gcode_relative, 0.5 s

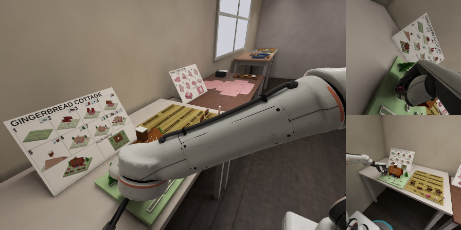R 619 182 45, 4 -39 -92, 100 -7 7, 1, tips 21 55 177, 33 76 178, 8 79 177, -15 61 80, -31 59 72. Base. Camera 316 404 482, 51 -73 -46, -83 -55 -5

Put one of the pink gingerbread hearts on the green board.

G91 G1 X0.4 Y0.1 Z1.1 A0.0 B0.0 C0.0 S11.1
M100 (thumb) -2.2 -14.1 3.1
M100 (index) 1.2 11.5 2.0
M100 (middle) 0.1 8.8 1.0
M100 (ring) 0.2 -0.7 1.1
M100 (little) -0.4 -0.5 1.0
